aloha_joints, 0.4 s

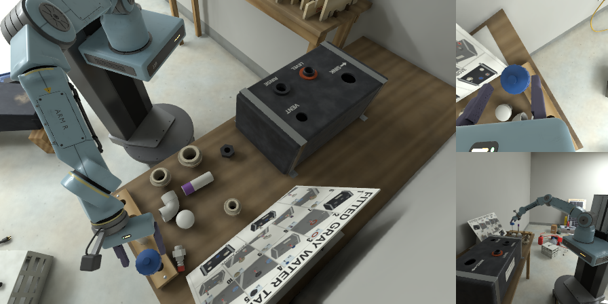R joints 71 69 32 58 135 -26 31, 500 -665 157, 41 -49 -77, -77 -64 0, 69. Torso joints 526. Camera 732 -648 729, -20 47 -86, 93 37 -1
[1.239, 1.201, 0.558, 1.021, 2.360, -0.458, 0.532, 0.96, 0.526]

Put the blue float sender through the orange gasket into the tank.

[1.211, 1.277, 0.553, 0.941, 2.346, -0.451, 0.524, 0.96, 0.526]
